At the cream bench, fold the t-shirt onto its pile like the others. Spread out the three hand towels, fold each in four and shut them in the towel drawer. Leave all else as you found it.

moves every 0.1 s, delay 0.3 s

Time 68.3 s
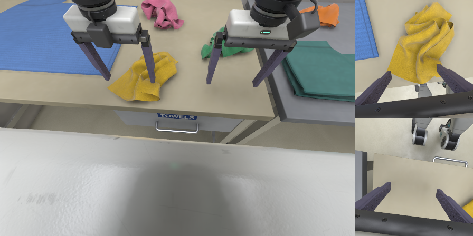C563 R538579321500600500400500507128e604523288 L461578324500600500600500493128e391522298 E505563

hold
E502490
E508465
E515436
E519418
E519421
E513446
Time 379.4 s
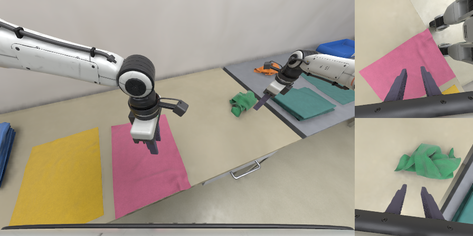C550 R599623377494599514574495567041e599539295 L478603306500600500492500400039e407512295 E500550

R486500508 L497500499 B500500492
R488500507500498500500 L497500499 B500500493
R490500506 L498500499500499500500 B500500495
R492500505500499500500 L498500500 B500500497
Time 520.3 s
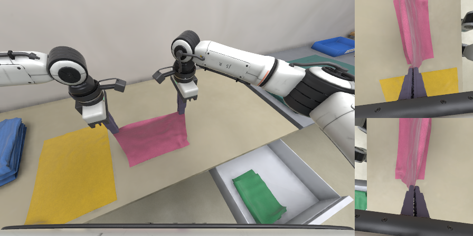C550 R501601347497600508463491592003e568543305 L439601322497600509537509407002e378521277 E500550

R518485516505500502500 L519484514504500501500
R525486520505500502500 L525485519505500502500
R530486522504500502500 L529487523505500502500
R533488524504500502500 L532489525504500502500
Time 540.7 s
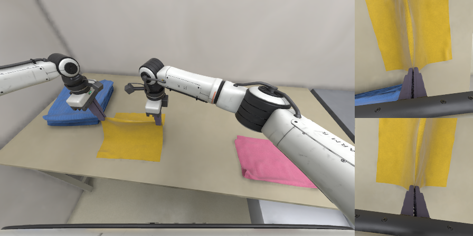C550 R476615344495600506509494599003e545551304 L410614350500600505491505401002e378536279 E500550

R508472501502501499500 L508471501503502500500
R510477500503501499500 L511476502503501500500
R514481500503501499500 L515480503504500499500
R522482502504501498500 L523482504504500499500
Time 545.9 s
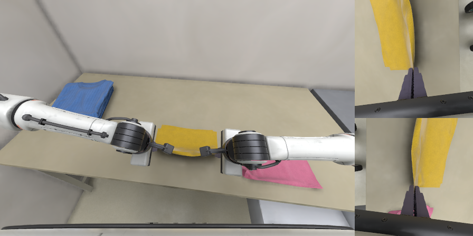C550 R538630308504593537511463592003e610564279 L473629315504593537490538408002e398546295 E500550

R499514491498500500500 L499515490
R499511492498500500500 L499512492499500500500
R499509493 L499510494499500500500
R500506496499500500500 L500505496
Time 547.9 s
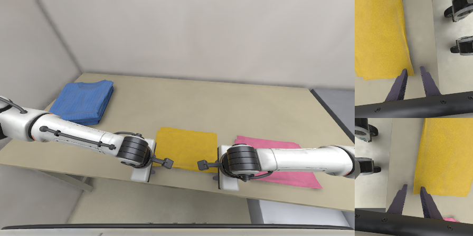C550 R536641295502599517512483598037e610567277 L471641301502599517489517402036e399550294 E500550

R500483502495500500500 L500483502
R500495501498500500503 L500494500499500500503
L500499500500500500500
hold
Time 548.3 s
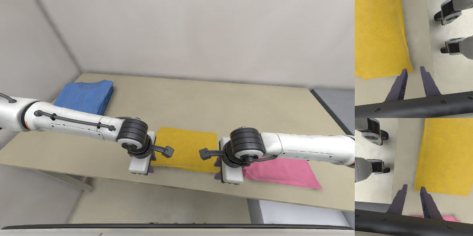C550 R536632295500600506512494599037e610563279 L471633301501600506489506401036e398545295 E500550

hold
hold
hold
B500500496
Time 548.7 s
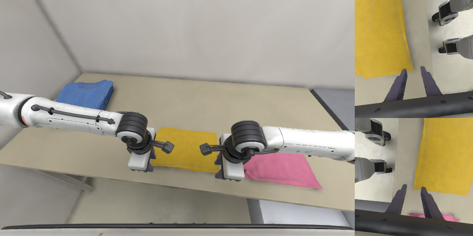C550 R536632295500600505512495599040e610563279 L471632301501600505489505401039e398545295 E500550

B500500483
B500500466
R501497500 L501498500e503494502 B500500451
Le502495501 B500500441
L501499500 B500500437
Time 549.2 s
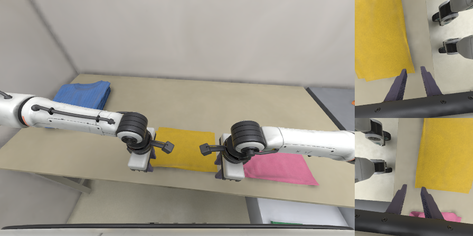C550 R536632295501600505512495599040e610563279 L471632301501600505489505401039e398545295 E500550

L500500500500501500500 B500500439
B500500446
L500500500500500500500 B500500458
B500500475
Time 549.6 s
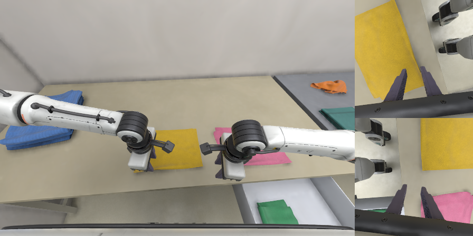C550 R536631295500600505512495599040e609562282 L471631301501600505488505401039e397543293 E500550

L499500500 B500500491
R499503500 L498503500
hold
hold
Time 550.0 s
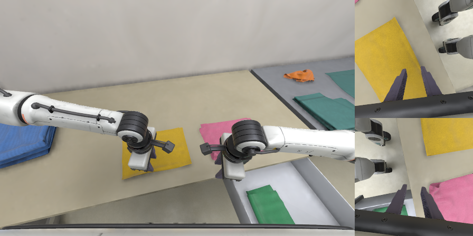C550 R536631295500600505512495599040e610562279 L471631301501600505488505401039e398543295 E500550

hold
R488495501500507500500 L498496511499507499500
R476492502499513500500 L496493522498514498500
R472493504498515501500 L495494526498515498500
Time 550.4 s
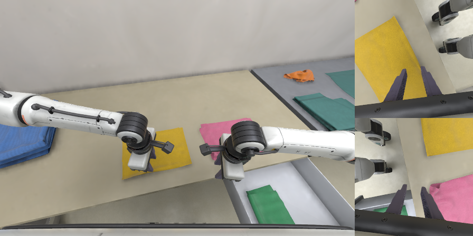C550 R536632295500600505512495599040e610563279 L471632301501600505488505401039e398544295 E500550

R473496503499516501500 L496496525498515498500
R473497502499516500500 L497497523497516498500
R473498502499516500500 L496498523497516498500
R473499503499516501500 L496499522498516498500
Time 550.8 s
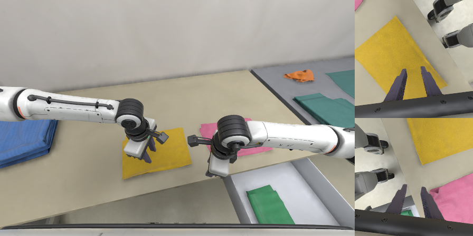C550 R524629296501600503536497593040e599566287 L469630313505600500464502407039e396541294 E500550

R473499503499515501500 L497499521498516498500
R473499503499515501500 L497499520498516498500
R473500503499516501500 L497500520498516497500
R474500503500516501500 L497501519498516498500
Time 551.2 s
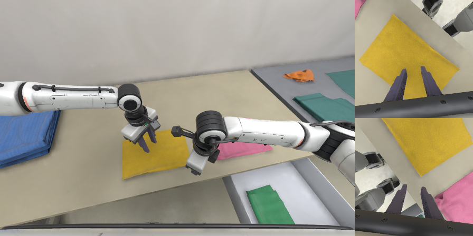C550 R513629297501600501555499583040e587570292 L467629322507600495445500417039e397542295 E500550

R474501503500515500500 L497501518498516498500e510500505
R473503503500515500500 L498502517498515498500
R473504503500515501500 L498504518498515498500
R473506503500515501500 L499506516497516498500
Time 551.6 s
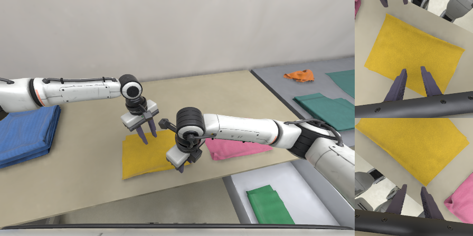C550 R501629299501600500574500567040e575573295 L466629330509599489426499433039e400543296 E500550

R473508503501516500500 L499508516497516499500
R474510503501516500500 L499509515498516499500
R474511503500515501500 L500510515498516498500
R473511503500515501500 L500511514498515498500
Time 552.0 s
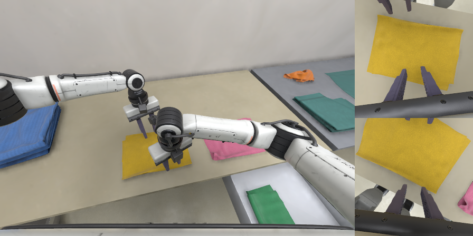C550 R487632300501600500589500545040e563576295 L465632338508598482411499455039e407546299 E500550

R475511502501514500500 L500511513498514499500
R485507501501509500500 L500507508499509499500
hold
hold
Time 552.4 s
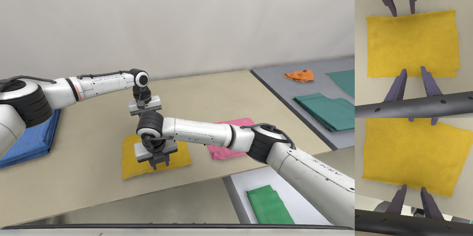C550 R477637301501600500597500524040e551578294 L466637344506597476403500476039e417550302 E500550

R500500500
R500501500 L499501500
R500506500 L499506501500501500500
R501511500500501500500 L500511502500502500500
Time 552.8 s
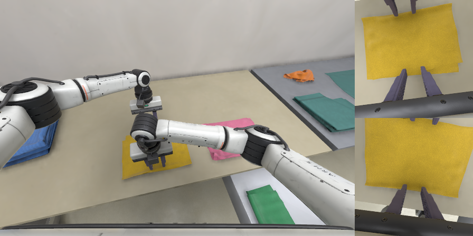C550 R476637301500600500597500523040e550578294 L466637344506597477403500477039e418551302 E500550

R501512500 L500512502500502500500
R500511500500501500500 L500510501500502500500
R500508500 L500507501
R500506500 L500506501
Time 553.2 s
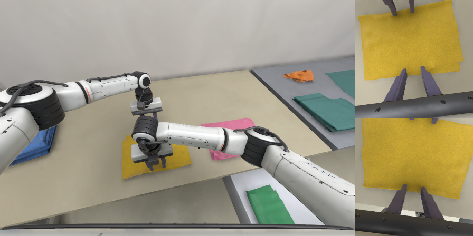C550 R476641301500600500597500522040e551580293 L465641345505597476402500479039e420553302 E500550

R500505501500500500497 L500505500
R500504500 L501504500
L500502500
R500502500500500500496 L500502500500501500497
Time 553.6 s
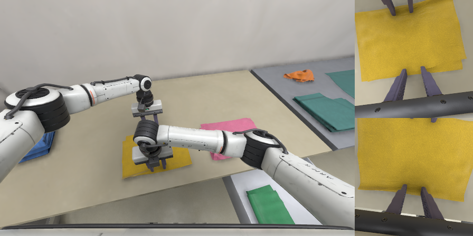C550 R476644301500600500598500522040e551581292 L465644345505597476402500480039e421555302 E500550

L500502500500500500496
R500502500500500500503 L500502500500500500509
hold
hold
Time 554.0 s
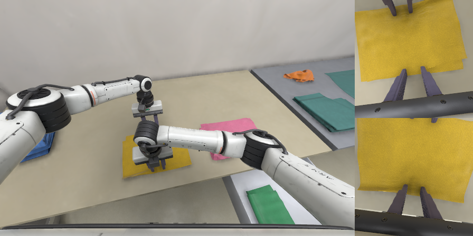C550 R476644301500600500598500522036e551581292 L465644345505597476402500480037e422555302 E500550

hold
hold
hold
hold
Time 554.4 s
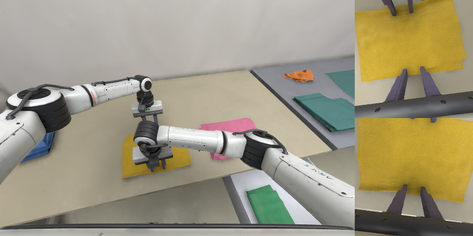C550 R476644301500600500598500522039e551581292 L465644345505597476402500480038e422555302 E500550

R501502499500500500490 L500502499500500500490
R501502499500500500490 L500502499500500500490
R501502498499500500490 L500502498500500500490e500497501
hold
R501502498500500499490 L500502498
R501502498500500499490 L500502497
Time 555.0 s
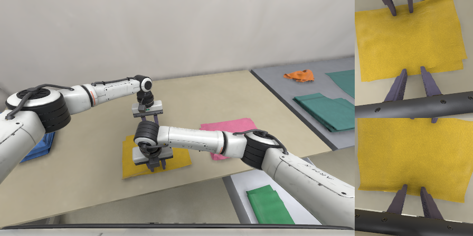C550 R476644301500600500598500522029e551581292 L465644345505597477402500480038e422554302 E500550

R501502498499500500490 L500502497
R501502498 L500502498499500500490
R501502498500500500490 L500502498499500500490
R501502497500500500490 L500502497500500500490
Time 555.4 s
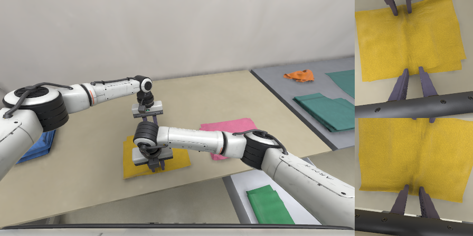C550 R476644300500600500598500522019e551581292 L466644344505597477402500480029e421554302 E500550

R501502497500500500495
R501502498500500499495
L500502499500500500491
R500502499499500500500 L500502499500500500491
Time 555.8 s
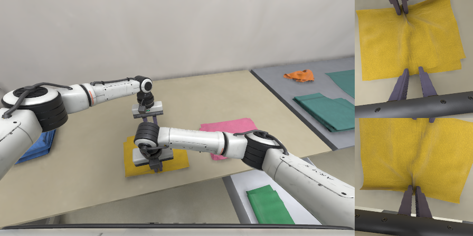C550 R476644300500600501598500522005e551581292 L466644344505597477402500480019e420554302 E500550

L500502499499500500495
R500502499499500500490 L500502499499500500495
L500502499500500500495
hold
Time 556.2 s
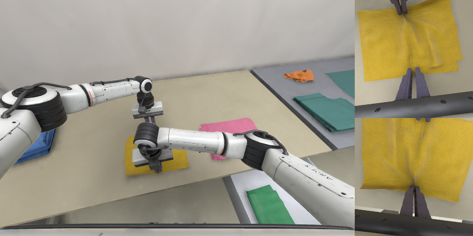C550 R476644300500600500598500522004e551581292 L466644343505597476402500480010e420554302 E500550

R501502499500500500500 L499502500
hold
hold
hold
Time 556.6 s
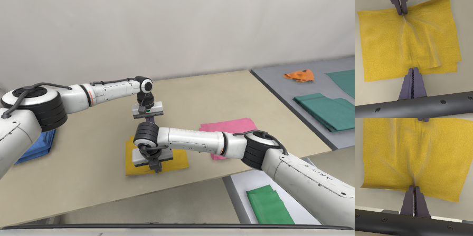C550 R476644300500600500598500522004e551581292 L466644343505597477402500480002e420554302 E500550

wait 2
R500495499 L499495500501499500500
R500489500 L499488500502499500500
R500485500500499500500 L500484500502499500500
R501483500 L500482500502499501500
R500481500 L500481500502500501500
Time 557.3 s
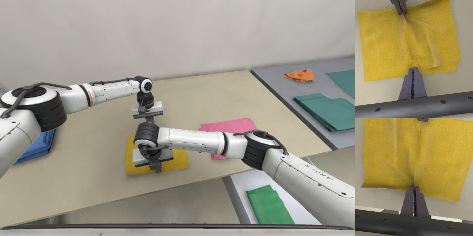C550 R476642299500600500598500522002e551581292 L466641343505597478402500479002e418552302 E500550

R500481500499499500500 L500480500502500501500
R500480500e498487507 L500480499503499501500
R500478500e499481511 L500478500504499501500
R500476500e499477512 L500477500504500501500e490482498
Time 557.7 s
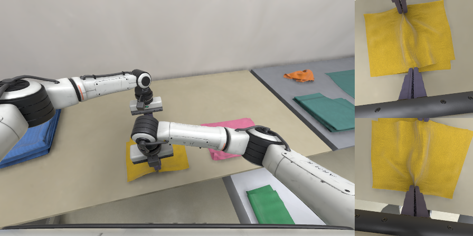C550 R477635299500600500597500523002e551578294 L466634343504598481402500479002e414547302 E500550

R500475500e499475512 L501476500504500501500
R500475500e499473512 L500475499504499501500
R500474500e499472511 L500473499505499501500
R500471500e500468510 L500472499505500501500
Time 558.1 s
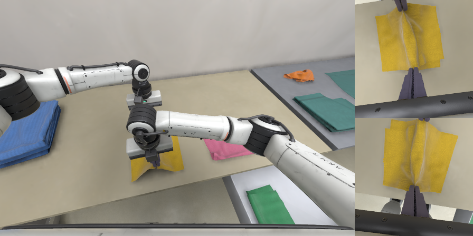C550 R477624299500600500597500524002e551568299 L466624343502599487402500478002e410540301 E500550

R500470500e500463510 L500471500504500501500
R500469500e500464508 L500471500504500501500
R500470500e499474504 L500472499504499501500
R500481500 L500482499
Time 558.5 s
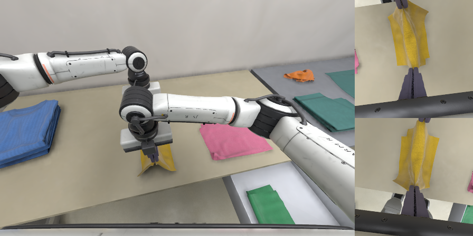C550 R477612299500600500597500524002e551553304 L466612343501600495403500477002e407533300 E500550

hold
L500501501500500500500
hold
hold
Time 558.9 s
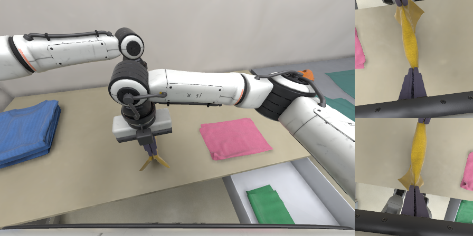C550 R477602299500600500597500524002e551547305 L466602343500600500403500476002e405528299 E500550

hold
L500500500
hold
hold
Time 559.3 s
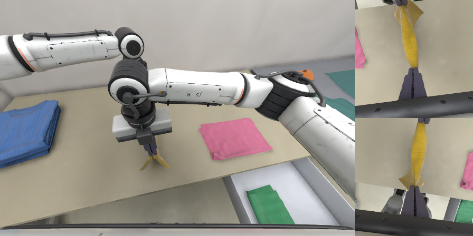C550 R477602299500600500597500524002e551547305 L466602343500600500403500476002e405528299 E500550

hold
hold
hold
hold
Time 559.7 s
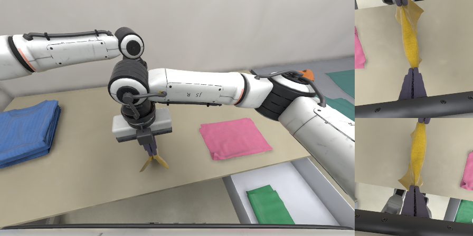C550 R477602299500600500597500524002e551547305 L466602343500600500403500476002e405528299 E500550

hold
hold
hold
hold
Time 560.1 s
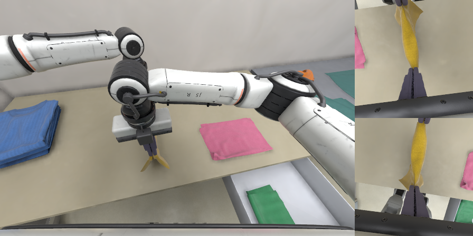C550 R477602299500600500597500524002e551547305 L466602343500600500403500476002e405528299 E500550

hold
hold
hold
hold
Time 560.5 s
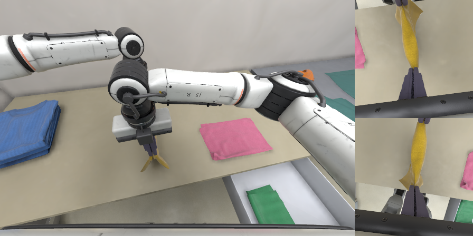C550 R477602299500600500597500524002e551547305 L466602343500600500403500476002e405528299 E500550

hold
hold
hold
hold
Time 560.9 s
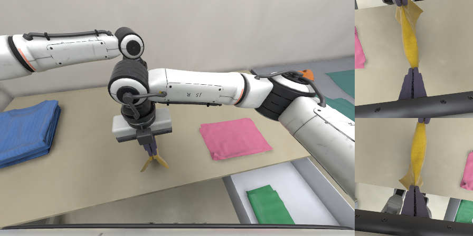C550 R477602299500600500597500524002e551547305 L466602343500600500403500476002e405528299 E500550

hold
hold
hold
hold
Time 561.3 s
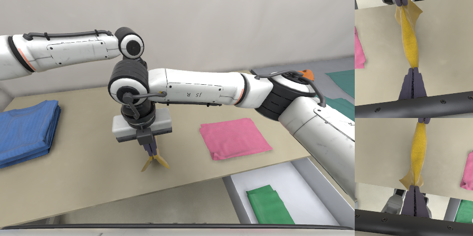C550 R477602299500600500597500524002e551547305 L466602343500600500403500476002e405528299 E500550

hold
B500500498
B500500490
B500500480
R501497500 L501497500 B500500469
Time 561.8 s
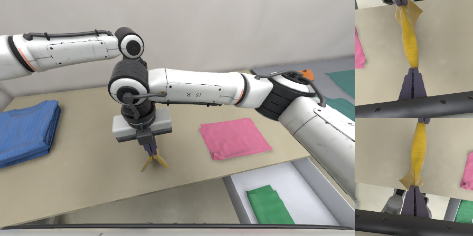C550 R477602299500600500597500524002e551547305 L466602343500600500403500476002e405528299 E500550

B500500459
L501499500 B500500450
B500500442
L501500500500501500500 B500500436
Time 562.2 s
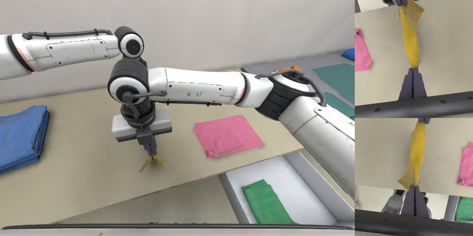C550 R477601299500600500597500524002e549546306 L466601343500600500403500476002e404528297 E500550

L501500500 B500500431
L501500500 B500500427
B500500424
R501500500 B500500422
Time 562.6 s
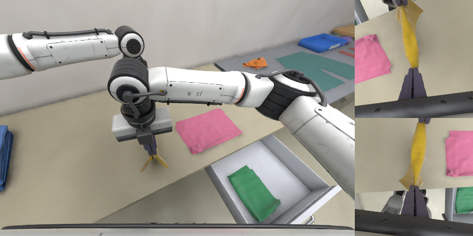C550 R477602299500600500597500524002e551546305 L466602343500600500403500477002e406528299 E500550

B500500423
B500500425
B500500429
B500500433
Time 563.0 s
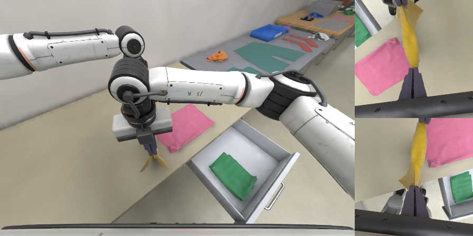C550 R477602299500600500597500524002e551546305 L466602343500600500403500477002e406528299 E500550

B500500440
R499500500 B500500447
B500500455
L499500500 B500500465
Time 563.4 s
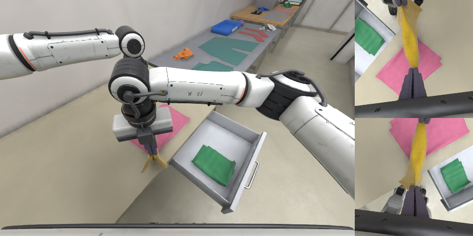C550 R477602299500600499597500524002e549546306 L466602343500600500403500477002e404528297 E500550

B500500475
B500500485
R499503500 L499502500
hold
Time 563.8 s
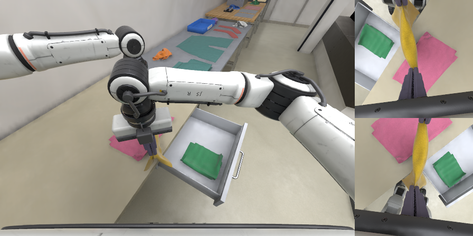C550 R477602299500600500597500524002e550546306 L466602343500600500403500477002e405528298 E500550

hold
L500500500
hold
hold
